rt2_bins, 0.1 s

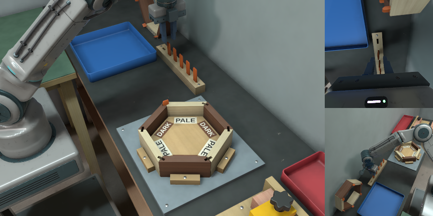R 595 95 89, 0 0 -100, 100 -7 0, 24. Camera 117 -742 654, 34 65 -68, 86 -51 -7

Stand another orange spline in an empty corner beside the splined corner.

0 128 128 126 128 128 128 200
